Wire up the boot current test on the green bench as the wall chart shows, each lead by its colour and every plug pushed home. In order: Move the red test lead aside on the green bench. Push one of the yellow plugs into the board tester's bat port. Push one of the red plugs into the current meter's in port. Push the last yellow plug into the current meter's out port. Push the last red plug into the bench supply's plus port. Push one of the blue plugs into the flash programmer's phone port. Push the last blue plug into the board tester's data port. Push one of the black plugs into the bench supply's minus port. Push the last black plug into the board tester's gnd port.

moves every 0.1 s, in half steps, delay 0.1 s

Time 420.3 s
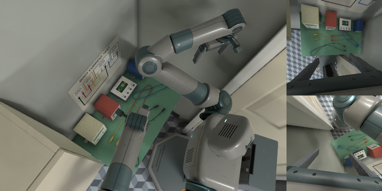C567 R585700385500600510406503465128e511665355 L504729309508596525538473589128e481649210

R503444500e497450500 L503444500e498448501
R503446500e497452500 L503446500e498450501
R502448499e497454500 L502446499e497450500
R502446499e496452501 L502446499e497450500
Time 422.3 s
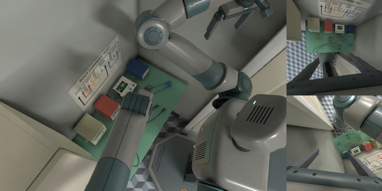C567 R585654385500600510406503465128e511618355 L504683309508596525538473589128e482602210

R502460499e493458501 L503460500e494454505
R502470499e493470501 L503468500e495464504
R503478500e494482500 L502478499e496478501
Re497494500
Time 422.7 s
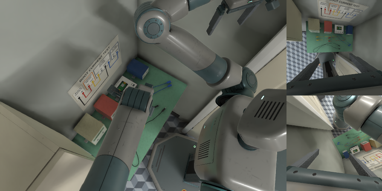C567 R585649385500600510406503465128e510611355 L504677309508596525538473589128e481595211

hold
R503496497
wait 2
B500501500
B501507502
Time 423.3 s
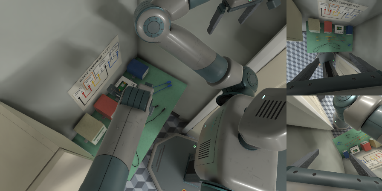C567 R585648385500600510406503465128e510611355 L504677309508596525538473589128e481595210

L503496497 B503518505
B506532508
B508544511
B510553514
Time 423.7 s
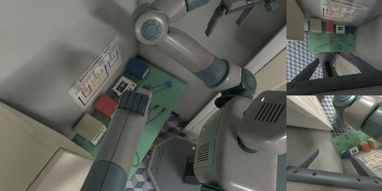C567 R581649381499600509407503464128e506611348 L501676304507597525537474589128e479595203

B510560516
B511564517
B510563517
B510559516
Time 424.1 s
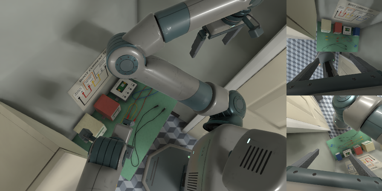C567 R562648356500599510409504459128e491611322 L486677275507596526533473591128e470595175

B509553514
R506500505 B508545512
B506534509
B504522506
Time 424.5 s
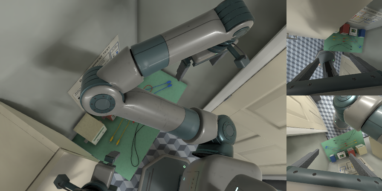C567 R547648332499599510411504455128e476611294 L475676247505596527529473592128e462594147

hold
hold
L508498512
hold
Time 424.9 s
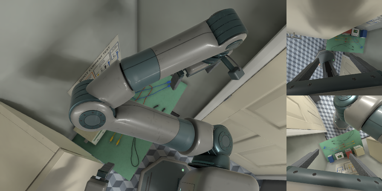C567 R545648328499599510411504455128e475610292 L473677244505596527528473592128e461594145

hold
hold
hold
hold
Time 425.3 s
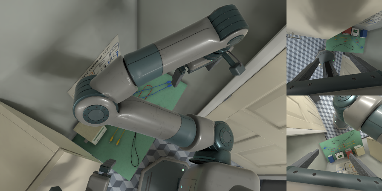C567 R545648329499600510411503455128e475611291 L473676245505596526528473592128e461595144

hold
hold
hold
hold
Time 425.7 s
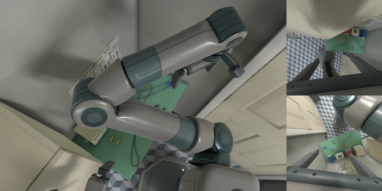C567 R545648329499600510411503455128e475611291 L473676244505596526528473592128e461595144

hold
E497500
E479499
E449498
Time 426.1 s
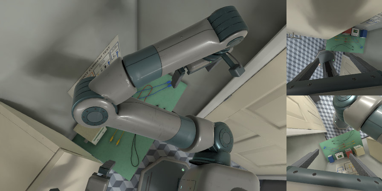C567 R545648329499600510411503455128e475611291 L473676245505596526528473592128e461595144

E417496
E398495
E399495
E421496
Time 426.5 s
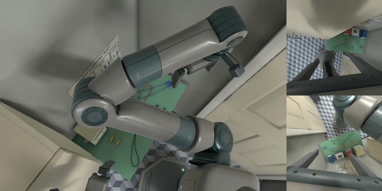C567 R545648329499600510411503455128e475611291 L473676245505596526528473592128e461595144

hold
hold
hold
hold
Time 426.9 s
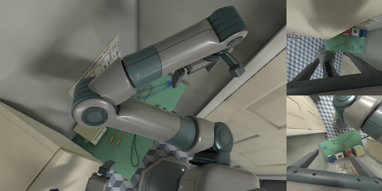C567 R545648329499600510411503455128e475611291 L473676245505596526528473592128e461595144

hold
hold
hold
R518500499500504500460 L494508499502500501500
R537502501500510500460 L482522501506502501500
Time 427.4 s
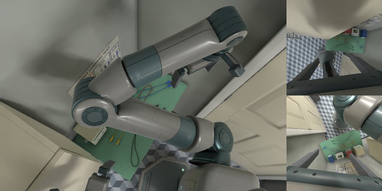C567 R545648329499600510411503455123e475611291 L473676245505596526528473592128e461595144

R571508499501520498460 L464550506519504502500
R600512497502528496460e537464559 L450576513532508501500e450576451
R626516489502536495460e549454571 L449602521541510501500
R640516478501542492464e562448576 L454614530547510504500
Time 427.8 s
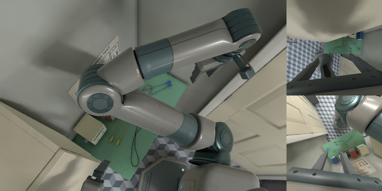C567 R557650330501599510406504465043e478607298 L467685246505593537531463588128e457601140

R647516461500546491500e569450580 L471618535547510504500
R648516450499546488500e574452579 L486612540545510503500
R641514436495548487500e574458575 L500590535534508502500
R632510426493548486500e572464570 L506562525523506502500
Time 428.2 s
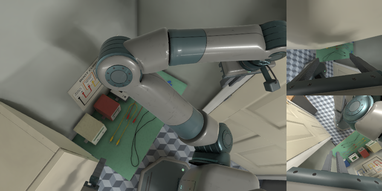C567 R580652323508599510401509490016e491597310 L461705252507581559536443574128e448617134

R619504416491550485500e569472562 L507534514
R606498405491550485500e565476556
R590492398490550484500e558484552
R575488393490550484500e553488548
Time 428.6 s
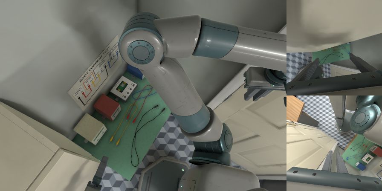C567 R599653310516599502403516517016e504589320 L462711255508576564538438569128e444625135

R558484390487550485500e545496547
R543480390487550485500
R527478392486550487500
R515476395486550487500
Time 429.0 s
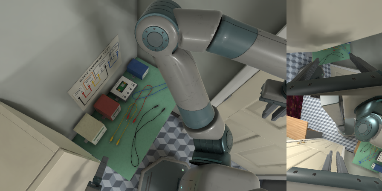C567 R608651290524597489414526545016e515587329 L462711255508576564538438569128e444625135

R501474397486550487500
R487472402486550487500
R473470409487550490500e518522548
R463468417487550490500e515528549
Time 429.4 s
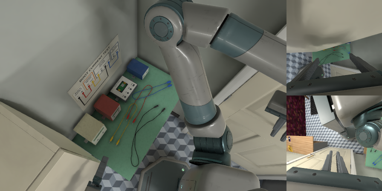C567 R608647276525594478430534562016e519588335 L462711255508576564538438569128e444625135

R452466426487550490500e511534553
R442466434487550490500e510542560
R433466445485550489500e509550563
R424466455485550489500e507558567
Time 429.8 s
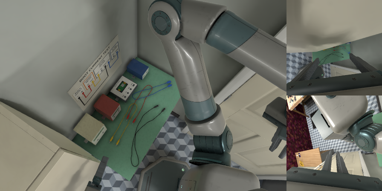C567 R598641263522590463455543578016e523594345 L462711255508576564538438569128e444625135

R415468466486550487500
R408470476488550488500
R400472488488550488500
R394476496488548488500
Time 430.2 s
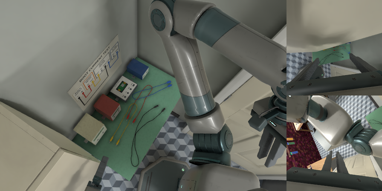C567 R585637259518586452478551583016e523602353 L462711255508576564538438569128e444625135

R386482505487548485500
R378492517488548483500
R369504527489546482500
R366518534490544482500
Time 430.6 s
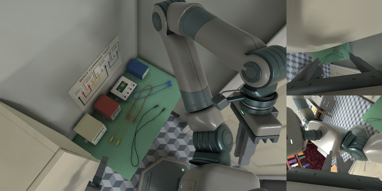C567 R563634261511580441509558581016e527621368 L462711255508576564538438569128e444625135

R365532540491540481500
R370546544492536483500
R376558547492532483500
R381568549493528486500
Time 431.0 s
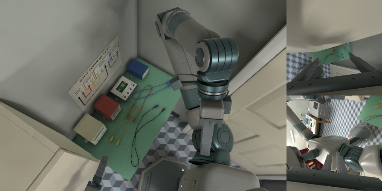C567 R543639267507576436530560574016e530636376 L462711255508576564538438569128e444625135

R388574553492524488500
R394580555492520490500
R399586558491516491500
R404590557489512495500
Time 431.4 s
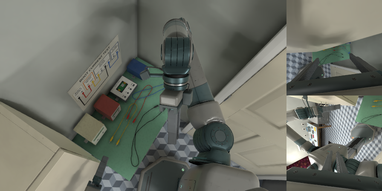C567 R523653277504571430545561565016e544660384 L462711255508576564538438569128e444625135

R408594557487508499500
R411598556486506502500
R414602553484502506500
R417604552482500510500
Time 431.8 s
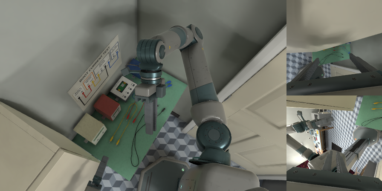C567 R507669287503565424548566558016e559670386 L462711255508576564538438569128e444625135

R419606549481500513500
R419610547479500517500
R422614541478500521500
R425616539478500525500
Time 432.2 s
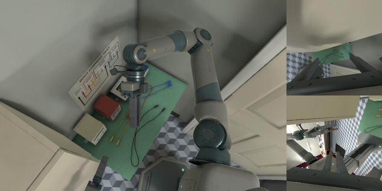C567 R495684294499556417543575550016e567674386 L462711255508576564538438569128e444625135

R429618536477504527500
R432620533478508529500
R438618529481510528500
R446612528483512528500
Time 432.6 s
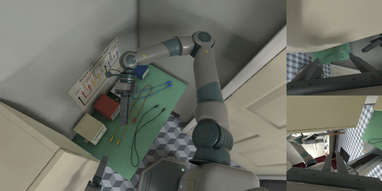C567 R483704301491543410532587538016e571678386 L462711255508576564538438569128e444625135

R460588521487512523500
R473564516493512516500
R486534507498508510500
hold
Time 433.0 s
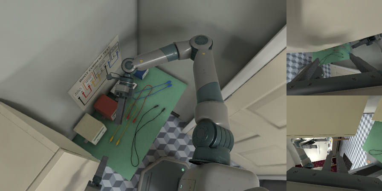C567 R476719305480534408522593529016e572684385 L462711255508576564538438569128e444625135

R501502498
hold
hold
hold
hold
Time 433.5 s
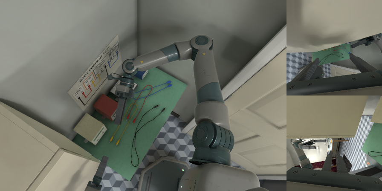C567 R476720305479534408522593529016e573684385 L462711255508576564538438569128e444625135

hold
R502496495
hold
hold
R502498496
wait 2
R496512500498502504500
R489530506497506507500
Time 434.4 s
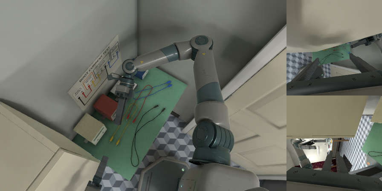C567 R476719305479534408522593529016e573684385 L462711255508576564538438569128e444625135

R478562514495514515500
R470590524495522522500
R464616530497530527500
R462628535500536529500
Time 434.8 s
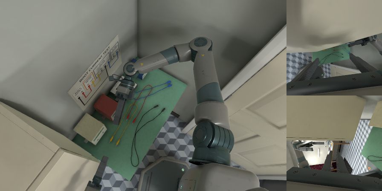C567 R472730307469529409516596525016e574689384 L462711255508576564538438569128e444625135

R464632536507540527500
R466632537513544524500
R468628536520546518500
R472624533523546513500
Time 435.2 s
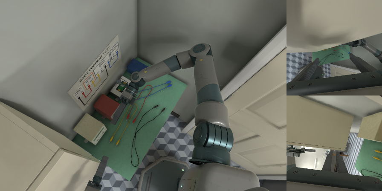C567 R466749313449525418507597525016e577696382 L462711255508576564538438569128e444625135

R474616534527546508500
R476608533528544502500
R482600536529544498500
R486592535531542494500
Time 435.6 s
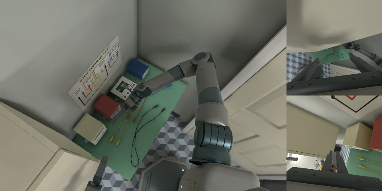C567 R461769319428531438509593535016e582707377 L462711255508576564538438569128e444625135

R492584536533540491500
R500576539534538487500
R511568544533536484500
R521560551535534481500e487494505
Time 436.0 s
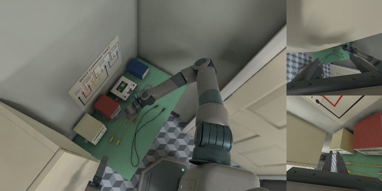C567 R459784325418543462523585548016e585713374 L462711255508576564538438569128e444625135

R534552557537530477500e481478513
R544544562537524473500e475462522
R551536567536518468500e471450526
R557530572534514463500
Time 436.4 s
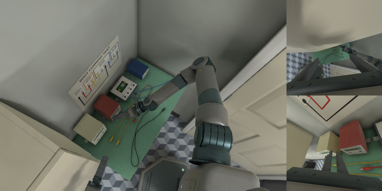C567 R463794334420558487541570558016e583710376 L462711255508576564538438569128e444625135

R561526574530508459500
R565524575527502455500
R568522577521496453500
R575522578518492451500
